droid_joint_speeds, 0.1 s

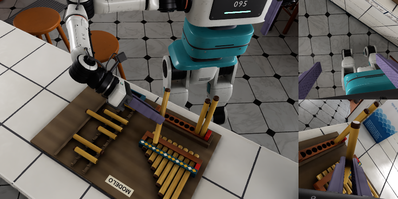R joints 118 86 -120 91 -34 65 68, 479 -346 1055, 35 76 -55, 86 -2 51, 14. L joints 138 32 -91 110 -43 98 -98, 289 97 1200, 0 0 -100, 0 -100 0, 128. Torso joints 373. Base. Camera 894 -470 1668, -62 14 -77, 17 98 4

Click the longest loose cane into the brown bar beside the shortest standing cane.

[-0.23, 0.37, 0.06, 1.18, -0.48, -1.35, 2.21, 1.00, 0.00, 0.00, 0.00, -0.01, 0.00, 0.00, 0.00, 0.00, 0.000, 0.000, 0.000, 0.00]
